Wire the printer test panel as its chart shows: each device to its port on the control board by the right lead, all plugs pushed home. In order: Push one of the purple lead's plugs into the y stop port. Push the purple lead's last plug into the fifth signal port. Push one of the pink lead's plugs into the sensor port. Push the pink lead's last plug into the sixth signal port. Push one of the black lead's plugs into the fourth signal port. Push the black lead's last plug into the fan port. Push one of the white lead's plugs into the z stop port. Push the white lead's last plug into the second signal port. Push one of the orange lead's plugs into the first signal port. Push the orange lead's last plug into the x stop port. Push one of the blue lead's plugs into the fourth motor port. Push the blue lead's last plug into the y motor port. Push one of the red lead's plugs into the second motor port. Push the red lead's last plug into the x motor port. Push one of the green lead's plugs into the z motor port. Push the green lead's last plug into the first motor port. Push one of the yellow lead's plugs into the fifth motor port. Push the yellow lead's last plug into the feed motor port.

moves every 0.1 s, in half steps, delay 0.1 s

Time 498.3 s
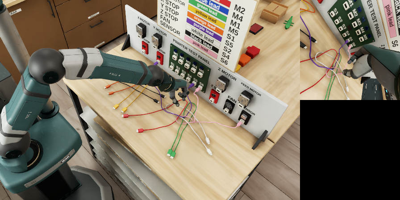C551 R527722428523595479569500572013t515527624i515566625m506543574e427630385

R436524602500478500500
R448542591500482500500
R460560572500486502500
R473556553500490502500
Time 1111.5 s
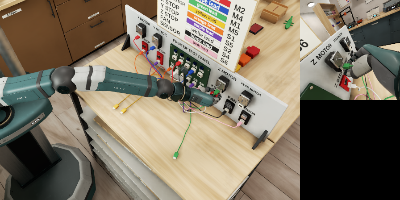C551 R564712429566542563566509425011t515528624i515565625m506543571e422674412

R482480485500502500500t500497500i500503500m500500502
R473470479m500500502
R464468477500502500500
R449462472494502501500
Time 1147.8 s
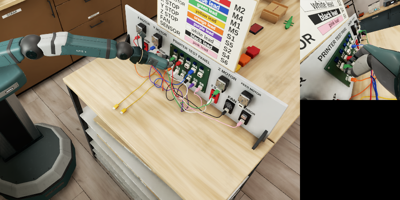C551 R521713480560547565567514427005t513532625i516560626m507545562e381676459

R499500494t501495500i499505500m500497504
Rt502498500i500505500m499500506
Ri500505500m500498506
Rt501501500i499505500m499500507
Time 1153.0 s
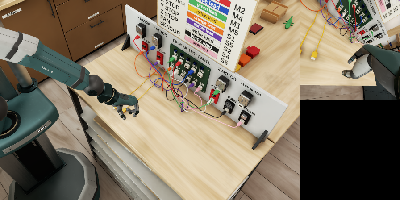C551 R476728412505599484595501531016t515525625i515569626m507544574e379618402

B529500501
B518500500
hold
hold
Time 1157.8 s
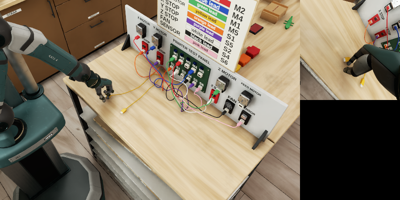C551 R444747451504597476559517579003t515534624i516559625m507544575e385619408

R475500557500486500500
R480500558500486500500
R484500557500488500500
R488500556500488500500
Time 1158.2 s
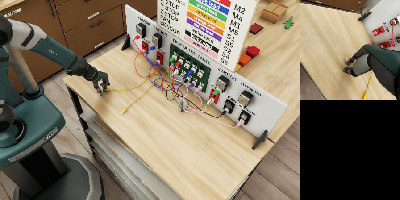C551 R439747462506597476550518585003t515534624i516559625m507544575e385620413

R490500557500490500500
R492500559502490500500
R496500558502492500500
R498500549500492500500
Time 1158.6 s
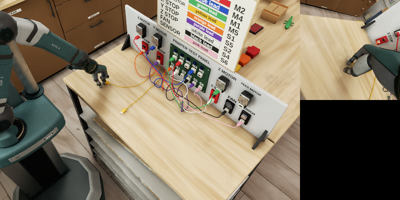C551 R437747472508597477544518588003t515534624i516559625m507544575e385622418

R501500541500494500500
R501500524
hold
hold
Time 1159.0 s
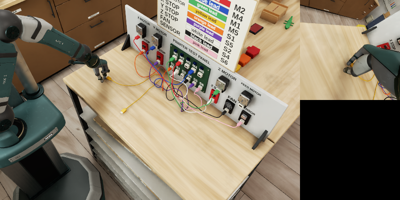C551 R438747482509597477540518590003t515534624i516559625m507544575e387624422

hold
hold
R500484500
R502470502502504500500t500494500i499506500
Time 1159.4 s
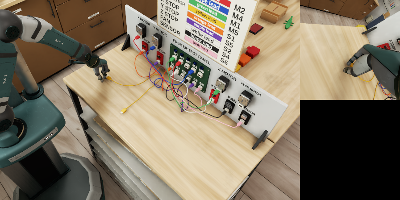C551 R438747482509597478540517590003t515534624i516559625m507544575e387624422

R511466502511518502500t500491500i499509500
R521472504519534504500
R529476504526544507500
R531478503530546508500
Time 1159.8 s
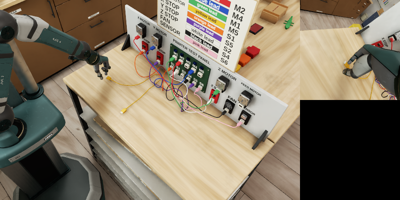C551 R440741483505599484550512586013t515527625i515566625m507544575e385622419

R525484503526538507500
R519490502517526504500
R510494500509512502500
R504498499504504499500
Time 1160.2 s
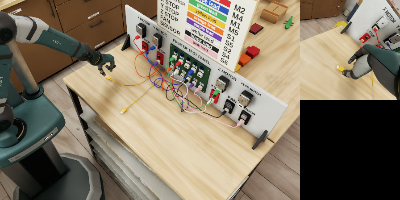C551 R444737485497600501572501570016t515525624i515568625m507544575e385622417

hold
hold
hold
hold
R507500492497496497500
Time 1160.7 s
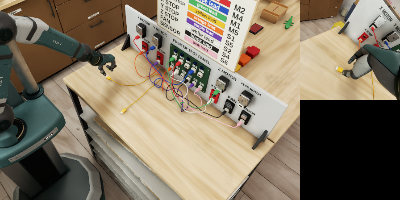C551 R445737485498600503573500569016t515525624i515568625m507544575e385622417

R513502485493492495500
R516502480492492493500
R515502482494492493500
hold
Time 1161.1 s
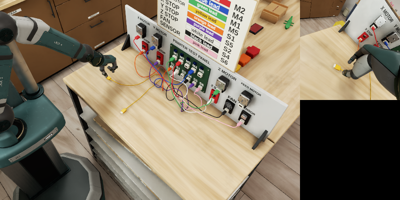C551 R447738482501600499570500572016t515525624i515568625m507544575e386622416

R503500495
R502500498498500500500
hold
hold
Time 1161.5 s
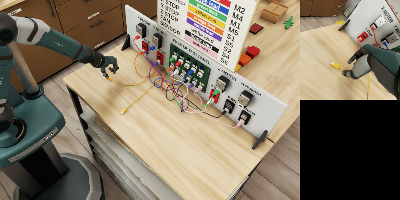C551 R448738481503600498569500573016t515525624i515568625m507544575e386622416

R493510506500494498500
R484522512497488497500
R481530514497486495500
R481532514497486495500
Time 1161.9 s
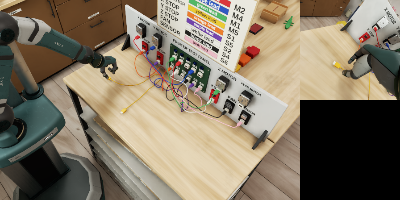C551 R447740482504600496565500576016t515525624i515568625m507544575e387622417

R484530512497490497500
R491526506
R497522503500498500500
R498520500
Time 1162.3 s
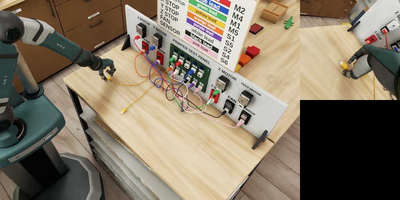C551 R444746484507600495560500580016t515525624i515568625m507544575e389625421

R500512500
Rt500506500i500496500
hold
hold
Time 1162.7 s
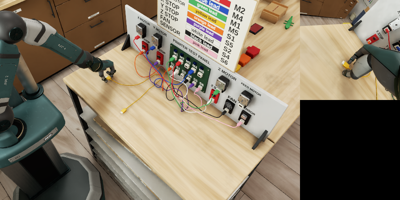C551 R444748484507600495560500580016t515525624i515568625m507544575e390626422

Rt500507499i500496500
Ri500496500
Rt500507499i500496500
Ri501495500
